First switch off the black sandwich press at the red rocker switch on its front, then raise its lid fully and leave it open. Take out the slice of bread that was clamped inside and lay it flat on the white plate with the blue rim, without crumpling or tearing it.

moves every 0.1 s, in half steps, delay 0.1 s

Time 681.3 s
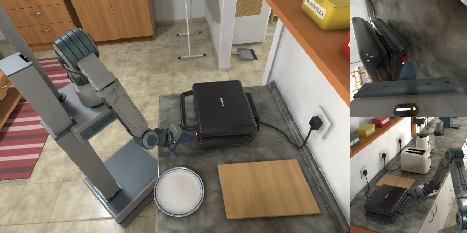C548 R502688387569562539446579470000e426576389

hold
hold
hold
R485494498
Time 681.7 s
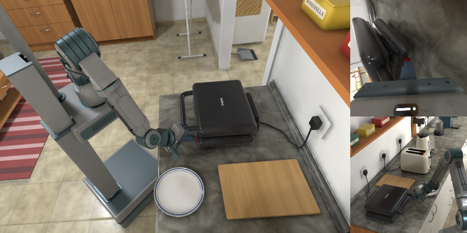C548 R503688387569562539446579470000e426576389

R463484491499500502500
R442462483494504510500
R435442477490508517510
R440424484489514523500
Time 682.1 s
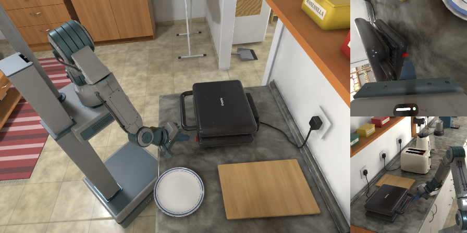C548 R494681384566567535441574469003e421567395

R450418498490522525525
R473426531494534516500
R492442566497544505512
R501460586500546500500
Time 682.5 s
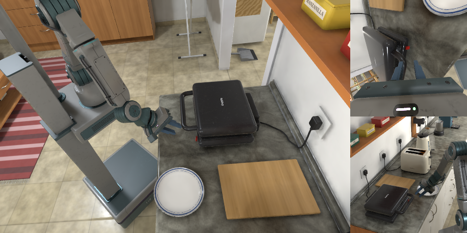C548 R488667389564575517428566480040e413551415

R500474584500542500500
R496492569500530502500
R494504551499518504500
R497506530501508504500
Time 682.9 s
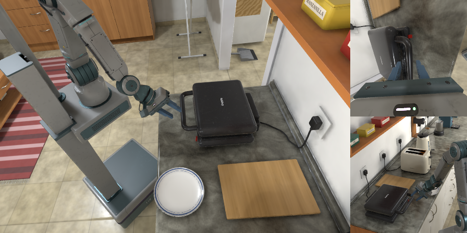C548 R487664403565576503425566496040e408546427

R499504515500504502500
hold
hold
hold
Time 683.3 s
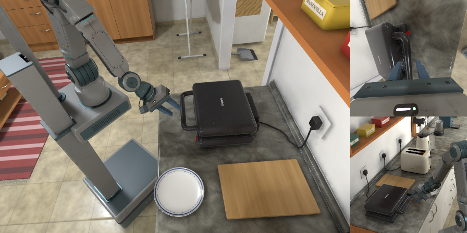C548 R487665405564577501423564498040e408545429

R512514499
R525530500
R537544499
R539546501
R535542502
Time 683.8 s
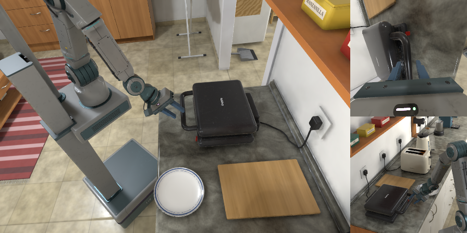C548 R492671405564577501423564498040e418550424

R529536501
R518522500
hold
hold
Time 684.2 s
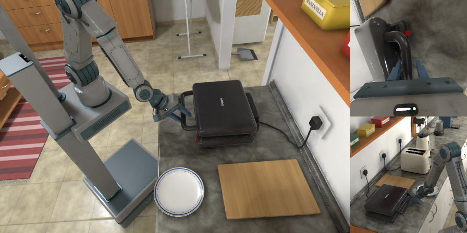C548 R497678405564577501423564498040e424553422

R498498500500500500478
hold
hold
hold
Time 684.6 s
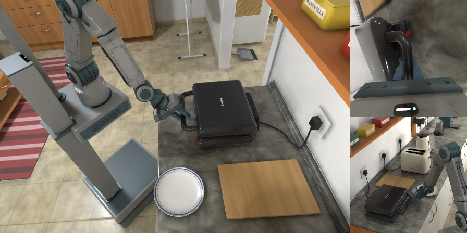C548 R497677405564577501424564498022e424553422

R498498500500500500495
R500476500500500498500e478490501
R504450501501500496500e457478509
R513416501500500490500e440468523
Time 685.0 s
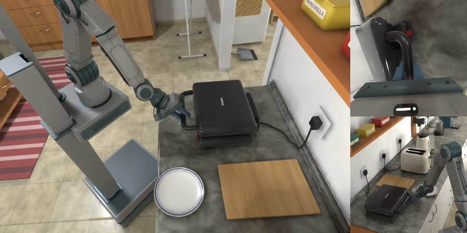C548 R498673405564576502424564498022e420551423

R523394501499500488500
R535384502499500488500
R544384502501500487500
R556388503501500485500
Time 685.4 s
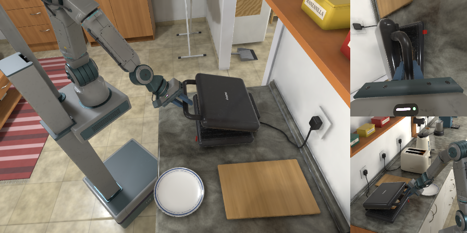C548 R503652405569572501428569499022e408545430

R565392503501500487500
R575396504501498487506
R581402505501498487505
R588410505501498485500
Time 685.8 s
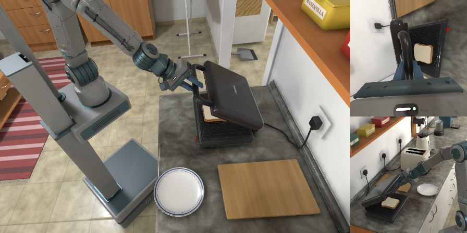C548 R514634405573568501432573499022e405543435

R592416506501500485500
R598424505499498488500
R604428505499498488500
R609438506501498487500
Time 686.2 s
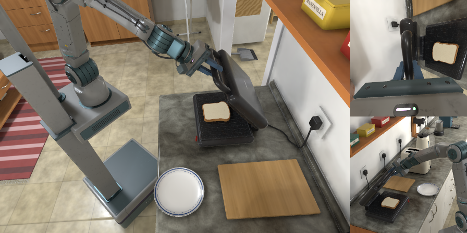C548 R534617406579562501438579499022e413545435

R611446507501498487500
R613454507501498487500
R615462507499498488500
R617472506499498488500
